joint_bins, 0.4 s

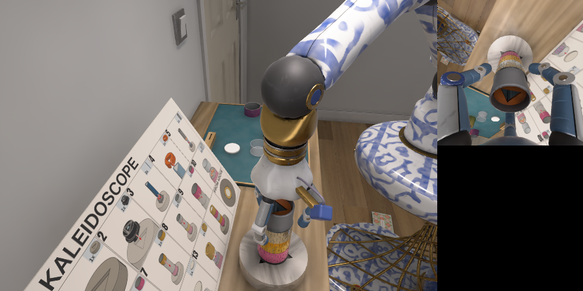R joints -57 39 16 75 -11 68 45, 273 506 958, 0 0 -100, 88 48 0, 73, tips 0 -44 146, 38 22 147, -39 23 146. Torso joints 498. Base. Camera 158 806 1364, 49 -63 -61, -81 -58 -5

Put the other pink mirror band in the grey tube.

129 118 129 110 131 156 124 133 128 128 128 128 128 128 128 128 128 128 128 128 128
